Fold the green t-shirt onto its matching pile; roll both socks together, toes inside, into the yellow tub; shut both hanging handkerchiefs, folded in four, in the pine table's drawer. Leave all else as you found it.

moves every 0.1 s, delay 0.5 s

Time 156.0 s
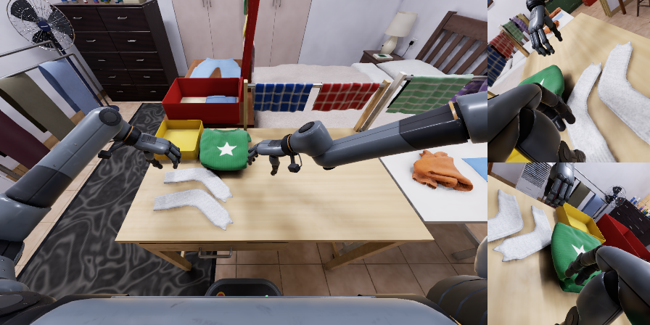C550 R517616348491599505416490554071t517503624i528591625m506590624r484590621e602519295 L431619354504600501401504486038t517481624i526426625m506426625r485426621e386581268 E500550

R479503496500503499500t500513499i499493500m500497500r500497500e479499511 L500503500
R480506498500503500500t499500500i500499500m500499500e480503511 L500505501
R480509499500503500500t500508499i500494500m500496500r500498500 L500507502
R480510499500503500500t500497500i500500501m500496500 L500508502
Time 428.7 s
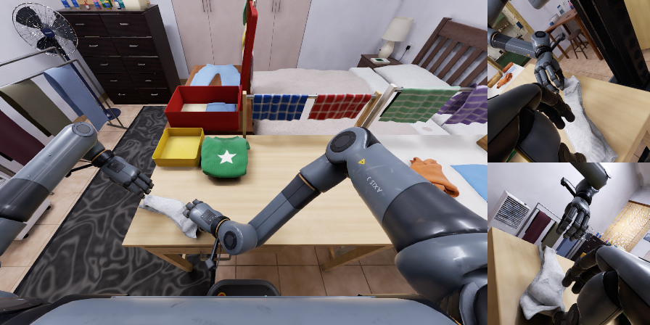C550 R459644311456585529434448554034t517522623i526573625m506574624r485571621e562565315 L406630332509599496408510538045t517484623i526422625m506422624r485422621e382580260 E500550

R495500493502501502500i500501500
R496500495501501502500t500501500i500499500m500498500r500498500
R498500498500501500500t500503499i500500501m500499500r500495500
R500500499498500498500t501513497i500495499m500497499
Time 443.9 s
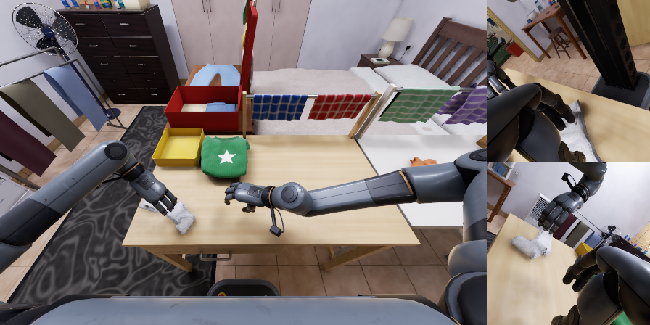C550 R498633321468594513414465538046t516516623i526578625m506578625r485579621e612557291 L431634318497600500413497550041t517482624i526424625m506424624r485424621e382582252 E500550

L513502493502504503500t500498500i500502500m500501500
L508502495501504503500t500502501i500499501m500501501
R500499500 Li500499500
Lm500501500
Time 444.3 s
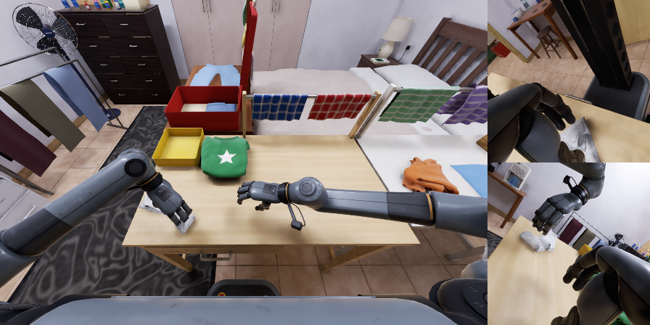C550 R508635322465593511412463530049t516514623i527580625m506580625r485580621e620567276 L443636311491600502417491555038t517479623i526426625m506424624r485425621e383585253 E500550

hold
hold
L501504499501501501500t500498499r500502500
L502509498502502502500t500498500i500502500m500502500r500503500
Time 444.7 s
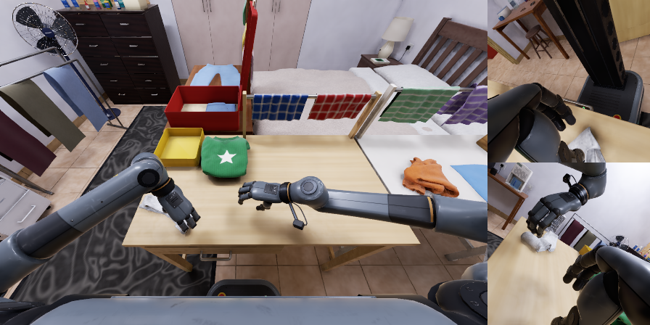C550 R509635322465593511412463529049t516514623i527580625m506580625r484580621e620568275 L449637308486599505422486561036t517479623i526428625m506425624r485426621e384586255 E500550

L504512498502503503500t500496499i500501500m500501500
L504514498502503503500t501490498i500505499m500502499r500502500
L504515497502503502500t500499500i500500501m500500501
L504515497502503502500t500493499i500504500m500503500r500502500
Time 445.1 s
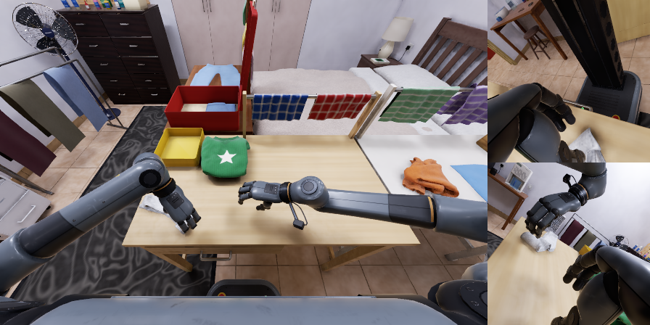C550 R509635322465593511412463529049t516514623i527580625m506580625r484580621e620568275 L449637308486599505422486561037t517480624i526427624m506426624r485426621e384586255 E500550

L503513497502503502500t499503501i500500501m500501500r500502500
L502510498503503502500t500499500i500503499m500502499r500504500
L501505500503502502500t501489498i499508498m500504499r501506500
L499502501503500503500t500498501i500505500m500504501
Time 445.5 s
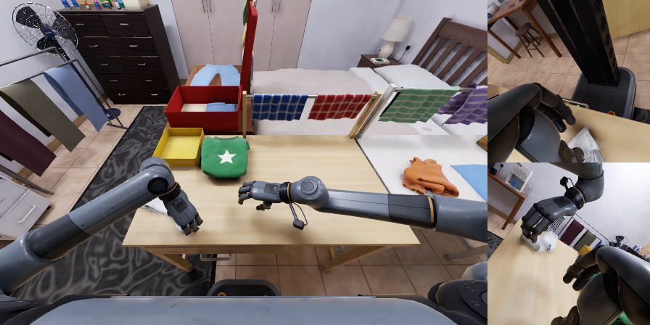C550 R509635322465593511412463529049t516514623i527580625m506580625r484580621e620568275 L450642307482598508425481564030t517475623i526429624m506428624r485429621e385588256 E500550

L498501501502500503500t500500501m500503501
L498500501502500503500t499501501i500502501m500503501r500503500
L498501502503500503500m500504500
L497501502t501488497i499506498m500503499r500504500
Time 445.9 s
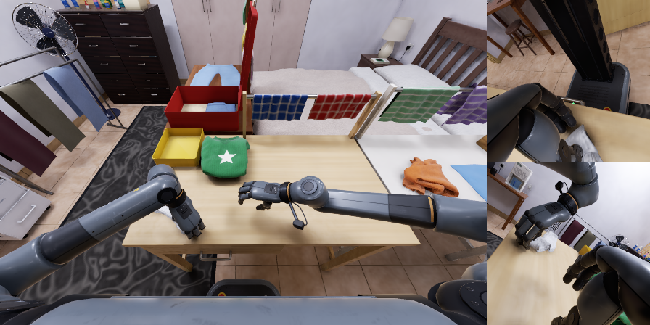C550 R509635322465593511412463529049t516514623i527580625m506580625r484580621e620568275 L452648306479597512429477566026t517473623i526431625m506430624r485431621e387590256 E500550

L497500502500500499500t503475490i499513495m500506497r500504500
L497499503497500497500t504469485i499517493m500509496r500504500
L497498503495500495500t503476488
L498498503495500495500
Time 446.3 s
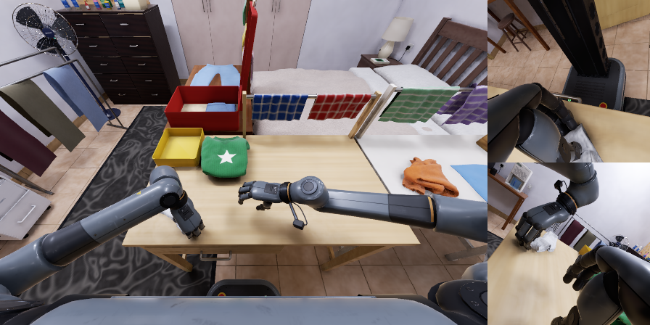C550 R509635322465593511412463529049t516514623i527580625m506580625r484580621e620568275 L451648307475596516430471566017t517469623i525437625m506435624r486437621e387590256 E500550

L498499502495500495500i499515494m500506498r500501500
L498499502495500494500t504477489i499516494m500507498r500502500
L498499501
L499500500499500499500i499517493m500508497
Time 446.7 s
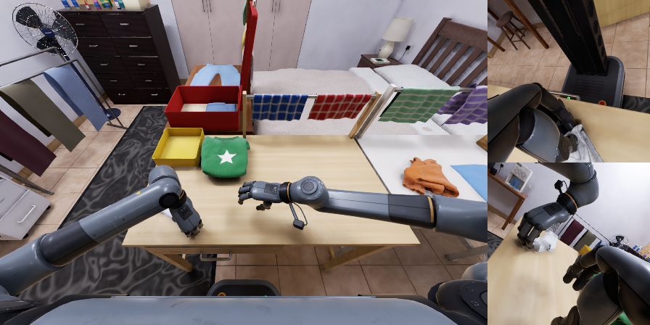C550 R509635322465593511412463529049t516514623i527580625m506580625r484580621e620568275 L450648308476596516430472566000t517458620i525442623m506440623r486441621e386589256 E500550

L500500500499500500500t504476488i498518493m500509497r500502500
L500499500
L499497501498499496500i498519493
L498495501496498492500t504475487m500509496r500501500
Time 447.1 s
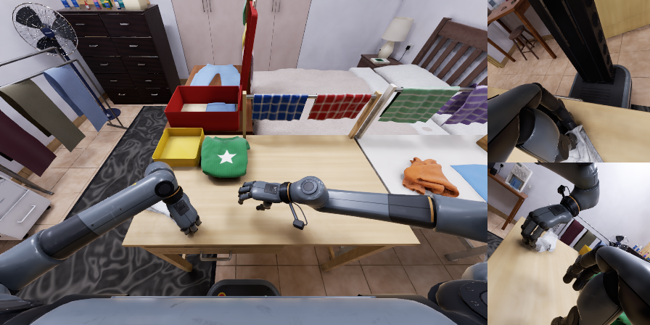C550 R509635322465593511412463529049t516514623i527580625m506580625r484580621e620568275 L450648308484598508428483568000t517457620i525441623m506440623r487443621e386589257 E500550

L497492501495498491500i498519492
L497489502495498491500m500509496r500501500
L498489502494498491500i498519492
L497490502494497490500
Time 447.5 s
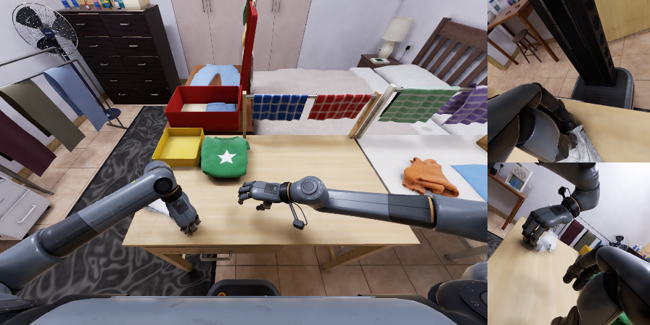C550 R509635322465593511412463529049t516514623i527580625m506580625r484580621e620568275 L449648308485599507428485568000t517457621i525441624m506441624r487445621e386589257 E500550

L495492504494496490500t505474487
L492494506493495490500
L490494507492494490500i498520491m500510496
L489495508492494490500r500501500
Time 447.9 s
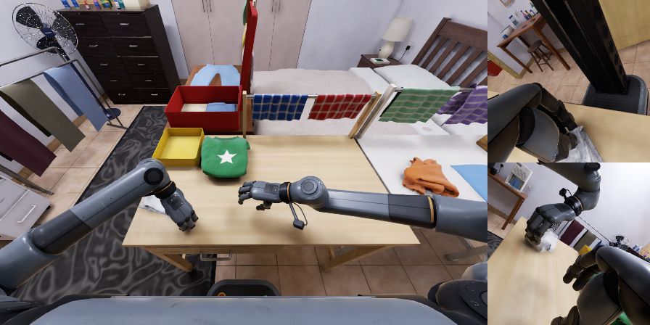C550 R509635322465593511412463529049t516514623i527580625m506580625r484580621e620568275 L449645309496600501425497566000t517457621i524442624m506441624r487446621e386588255 E500550

L490497508492494490500
L493498506493494490500t505474486
L496499503496497494500
hold
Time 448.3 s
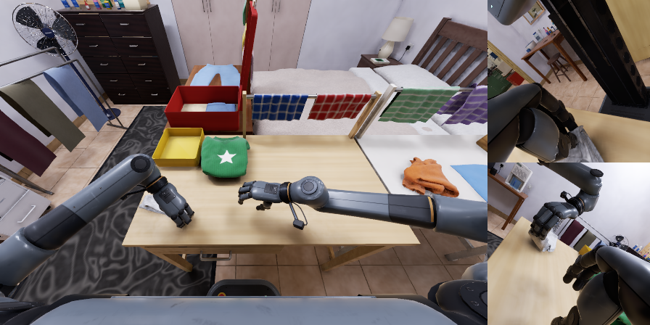C550 R509635322465593511412463529049t516514623i527580625m506580625r484580621e620568275 L447640310513599490422517561000t517457621i525442625m506441624r487447621e386588255 E500550

R500500500 L500500500500500500500
hold
hold
hold
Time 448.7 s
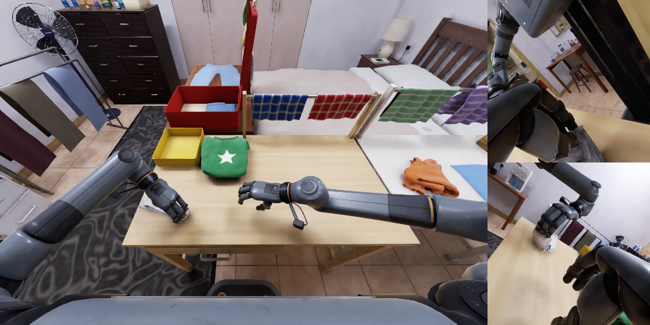C550 R509635322465593511412463529049t516514623i527580625m506580625r484580621e620568275 L444638313530593481421536550000t517457621i525442625m506442624r487448621e387590255 E500550

hold
hold
L497501501498497496500
L495502503496495492500
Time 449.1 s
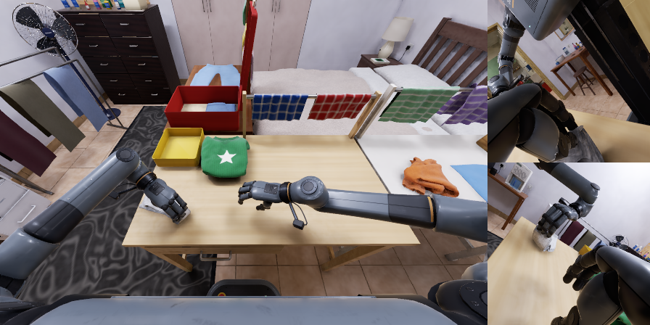C550 R509635322465593511412463529049t516514623i527580625m506580625r484580621e620568275 L444638313532593480422537550000t516456621i525442625m506442624r487448621e387590255 E500550

L493503504495494491500
L491504505494494491500
L491505505495494490500
L491505505495494491500
L492505504496495492500
L493506504497497493500
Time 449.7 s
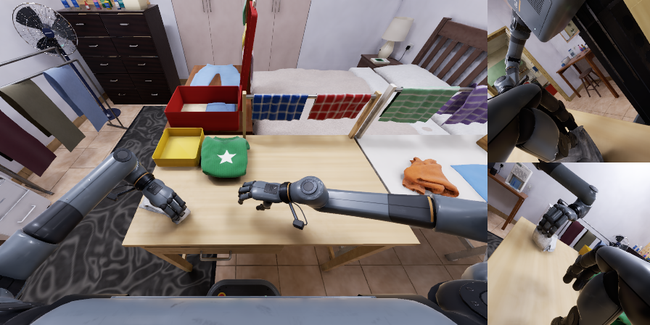C550 R508635322465593511412463529049t516514623i527580625m506580625r484580621e620568275 L443638314538590479422543545000t516456621i525442625m506442624r487448621e387591255 E500550

L493507503498497494500
L494506503498497494500
L495505502497497494500
L497504502498497496500t505477489i498519492
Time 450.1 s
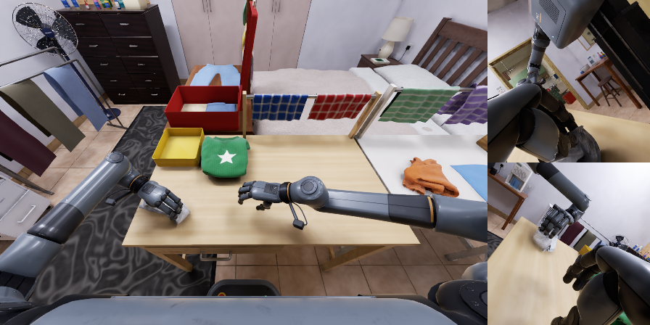C550 R509635322465593511412463529049t516514623i527580625m506580625r484580621e620568275 L439640316552582476426558534000t516456621i525442625m506441625r487448621e390594255 E500550

L498502501500499503500t503484493i499515494m500507497
L498500500503501511500t503487495i499513495m500506497
L499499500504501515500t502491497i499510497m500505498r500499500
L500498500504501515500t501502500i500504498m500501499r500495500
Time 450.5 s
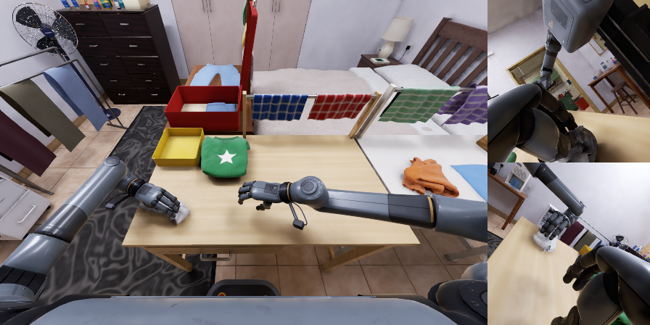C550 R509635322465593511412463529049t516514623i527580625m506580625r484580621e620568275 L437643317562575476431566528000t516456621i525442625m506441625r487448621e392596256 E500550

L500498500504501515500t501508502i500499500m500499500r499493500
L499499500504501515500t501509502i500498500r499494500
L499499500504500515500t500509502i500495501m500497501r500495500
L500499501504500514500t500505501i500497500m500497500e491487498
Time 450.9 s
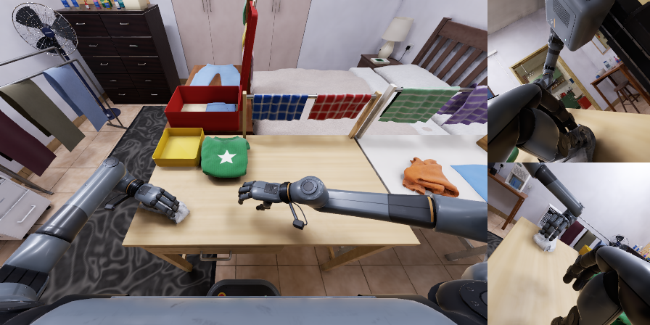C550 R509635322465593511412463529049t516514623i527580625m506580625r484580621e620568275 L436644318561575476429566526000t516456621i525441625m506441625r487448621e392596256 E500550

L500500500505501514500t500504500i500496500m500496500r500496500
L499500500505501515500t500501500i500499500m500499500r500498500
L499501500505500514500t500504500i500496500m500496500r500495500
L499501501506500514500t500502500i500498500m500498500r500498500
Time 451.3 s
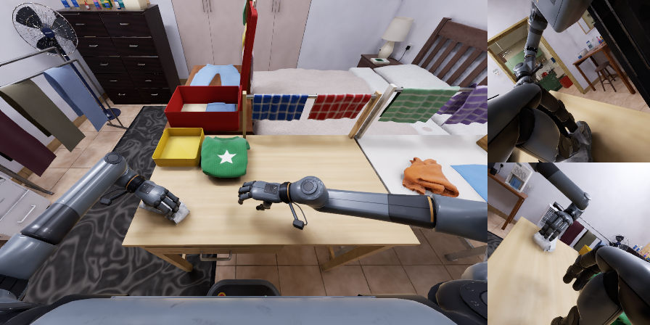C550 R509635322465593511412463529049t516514623i527580625m506580625r484580621e620568275 L435644318539590481415543531006t517464623i525441625m506441624r486441621e388592254 E500550

L499501500506500514500t500506500i501494500m500494500r499494500
L500500500505500513500
L500500500503500508500r500497500
L500499500i500499500
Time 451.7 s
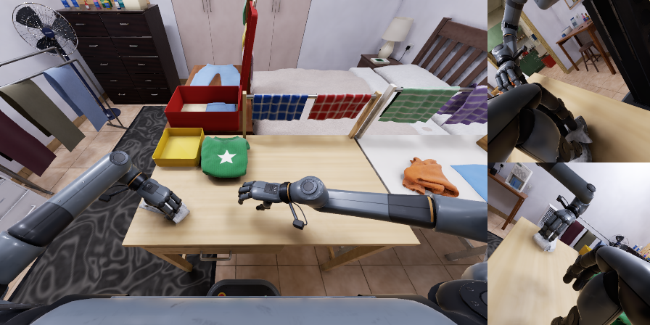C550 R509635322465593511412463529049t516514623i527580625m506580625r484580621e620568275 L434644319518598488408521534016t517469624i525437625m506437625r486437621e384586253 E500550

L499495500
L499489500
L500486499
L501485499500500501500t500502500i500498500m500498500r500498500
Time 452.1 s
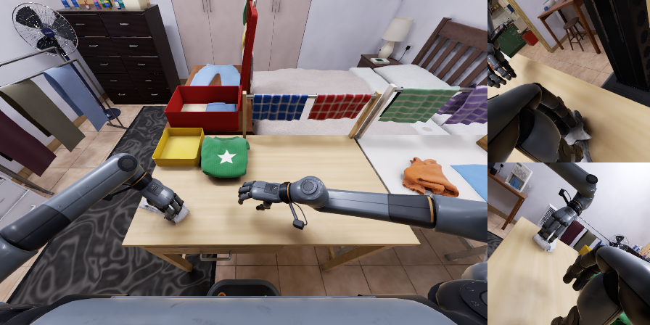C550 R509635322465593511412463529049t516514623i527580625m506580625r484580621e620568276 L433644319497600496406498535026t517474624i525432625m506432625r485431621e382583252 E500550

L505489498500501502500
L511493496501502502500
L517496493501502503500t500503500i500498500m500498500r500498500
L520497491501502503500t500502500
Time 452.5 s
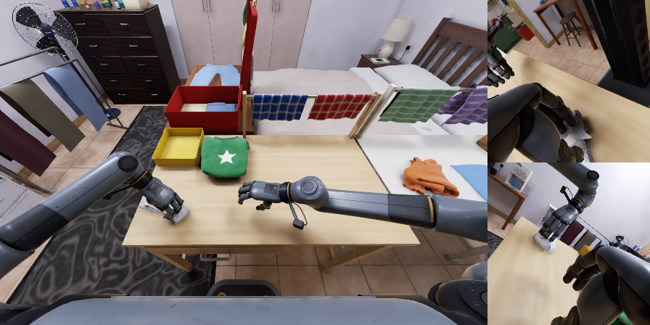C550 R509635322465593511412463529049t516514623i527580625m506580625r484580621e620568275 L432642319494600497406496535028t517476624i526431625m506431625r485431621e381581252 E500550

L518498493501502503500t500503500i500497500m500497500r500496500
L514498495501502503500r500497500
L507499497t500502500m500498500
L502500499
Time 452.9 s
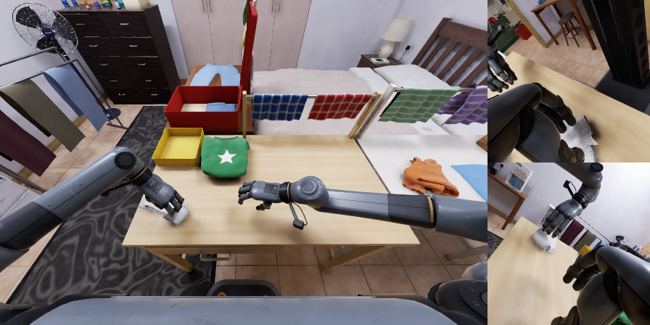C550 R509635322465593511412463529049t516514623i527580625m506580625r484580621e620568275 L435637318492600498407493536032t517477624i526429625m506429625r485429621e381580252 E500550

hold
hold
L501505499502502503500m500501500r500501500
L502510498503504505500t500499500i500501500
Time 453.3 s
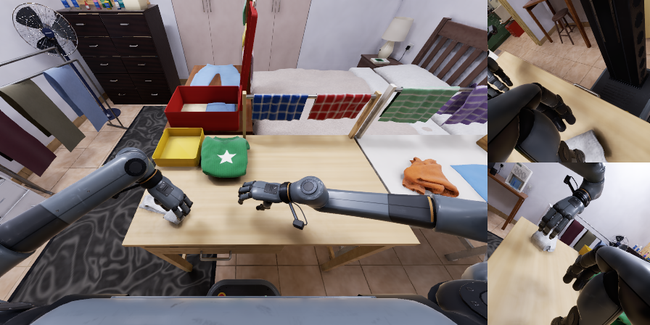C550 R508635322465593511412463529049t516514623i527580625m506580625r484580621e620568276 L442636315487599500409488539037t517480624i526426625m506426625r485425621e381581254 E500550

L503513498503504505500
L503515498503504506500t500498500r500501500
L503516498503504506500t500499500m500501500
L504515498503504506500t500499500i500501500r500501500
L503513498503504506500m500501500r500501500
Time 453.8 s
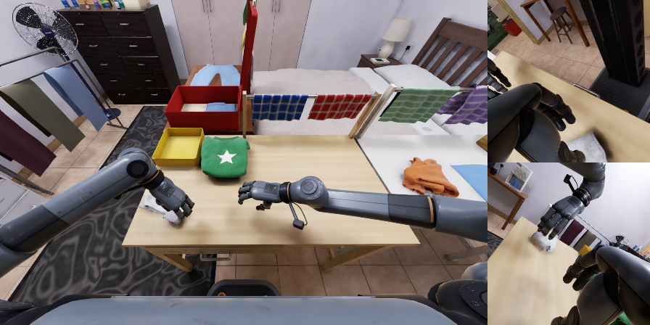C550 R509635322465593511412463529049t516514623i527580625m506580625r484580621e620568275 L443637315485599501409486540039t517481624i526426625m506425625r485425621e381581254 E500550

L502511498503504505500t500497500i500503500m500503500r500503500
L501506499503502504500t501493499i500504499m500502499r501506500
L499502500502500503500t500498500i500502500m500502500r500502500
L498501501502500503500t500496499i500502500m500501500r500505500
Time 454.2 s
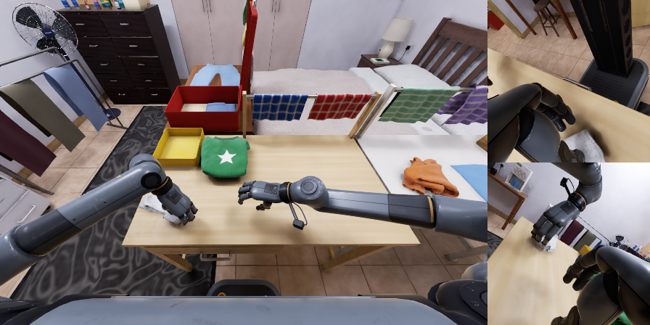C550 R509635322465593511412463529049t516514623i527580625m506580625r484580621e620568275 L444643314476597506414476545037t517480624i526427625m506426625r485426621e383583256 E500550

L497501502502500503500t501488497i499506499m500504499r500504500
L497501502502500503500t502477493i499513497m500507498r500504500
L498501501501500503500t503469488i499518494m500510497r500503500
L498500501501500503500i499514495m500509498r500503500
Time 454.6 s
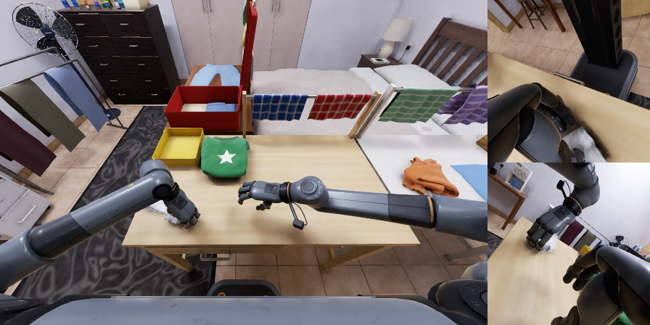C550 R508635322465593511412463529049t516514623i527580625m506580625r484580621e620568276 L444648314469594512418467548031t517477624i526430625m506429624r485430621e384585257 E500550

L498500501501500502500t502483493i499513496m500507499r500504500
L497499501500500499500m500506499r500504500
L496498502498500496500t503482492i499515495m500507498r500504500
L495498502497500495500t503481491i499517494m500509497r500504500
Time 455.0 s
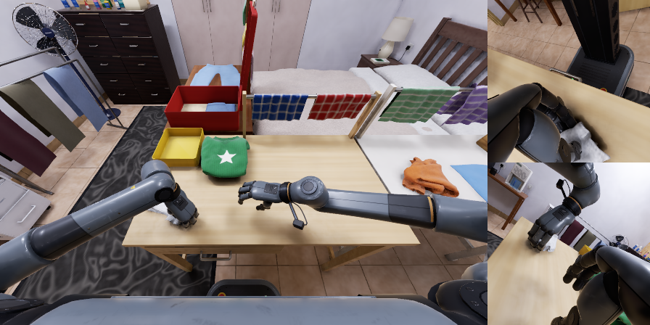C550 R509635322465593511412463529049t516514623i527580625m506580625r484580621e620568275 L444648314465593514420463547012t518464621i525437623m506433623r486435621e384585257 E500550

L496498502496500494500r500504500
L496498503496500493500t503480490i499518493m500509497
L495498503496500492500t503479490i498518493m500509497r500502500
L496499502497500495500i498519493r500502500
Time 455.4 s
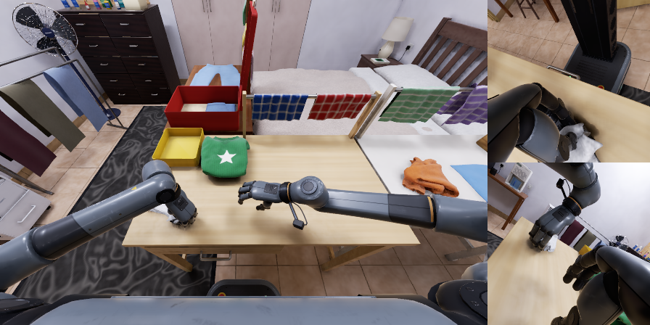C550 R508635322465593511412463529049t516514623i527580625m506580625r484580621e620568275 L443648315463592515421461546000t518456619i525440623m506439623r486439621e384584257 E500550

Lm500510496
Lt503478489i498520492r500502500
L500500500500500499500m500510496
L499497500498499494500
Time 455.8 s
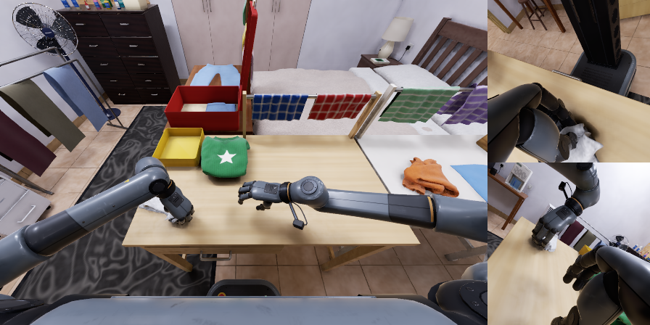C550 R509635322465593511412463529049t516514623i527580625m506580625r484580621e620568275 L441647316472595510417471548000t518456619i525440624m506440624r487443621e383583257 E500550

L497494501496498489500t503477488i498520491
L496490502495498487500m500511495r500501500
L495487502495498486500
L495487502495498486500
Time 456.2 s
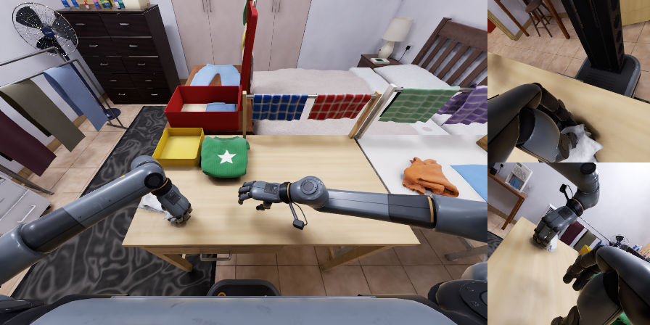C550 R509635322465593511412463529049t516514623i527580625m506580625r484580621e620568275 L440647316476597508416476549000t518456620i525440625m506441624r487445621e383583256 E500550

L494488503495498487500
L492490505495497487500
L489492507494495488500
L486493510494495488500
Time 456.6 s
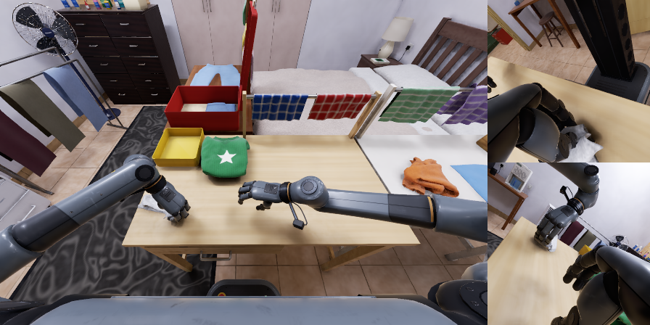C550 R509635322465593511412463529049t516514623i527580625m506580625r484580621e620568275 L440644317490599503413490548000t518456620i525440625m506441624r487446621e382582255 E500550

L485494511495495488500
L487496509495495489500i498521491
L490498507495495490500
L494499504497497493500
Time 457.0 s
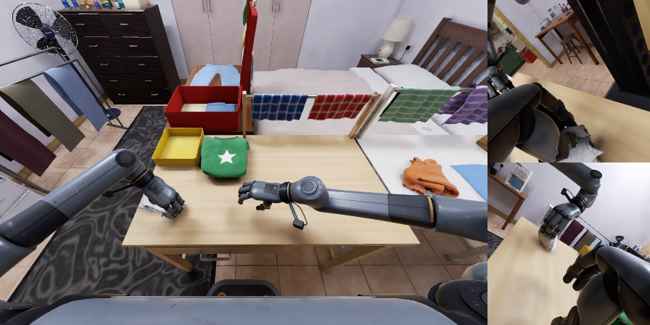C550 R509635322465593511412463529049t516514623i527580625m506580625r484580621e620568275 L438639317508600496411509545000t517456620i525440625m506441624r487447621e382582253 E500550

hold
hold
hold
hold
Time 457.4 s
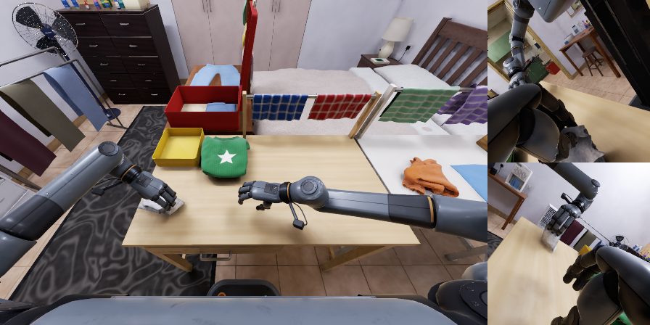C550 R509635322465593511412463529049t516514623i527580625m506580625r484580621e620568275 L433636322529595489412531536000t517455620i525440625m506441624r487447621e383584254 E500550

L505500499500499502500
L509501498501498504500
L513502498502498505500
L515501498502497505500
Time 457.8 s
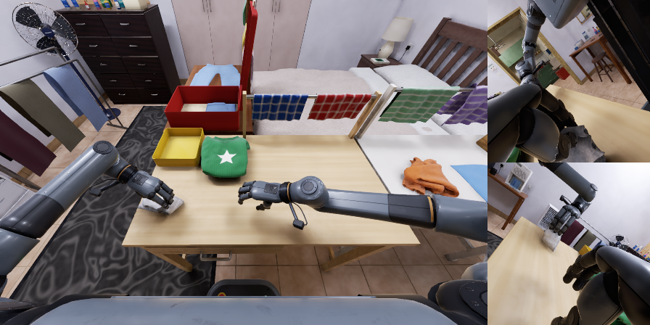C550 R509635322465593511412463529049t516514623i527580625m506580625r484580621e620568275 L431636323535593487413538532000t517455620i525440625m506441624r487447621e384585255 E500550

L517501498502497505500
L518502497501498505500t504477488
L519502497501498505500
L519502498502498505500
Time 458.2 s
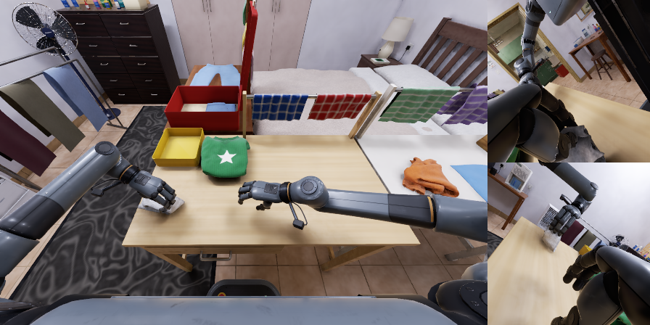C550 R509635322465593511412463529049t516514623i527580625m506580625r484580621e620568275 L433636322533594488412535531000t517455620i525440625m506441624r487447621e384585254 E500550

L517502498502498505500
L516502498502497505500
L514501498502497505500e499496501
L511501498501498504500
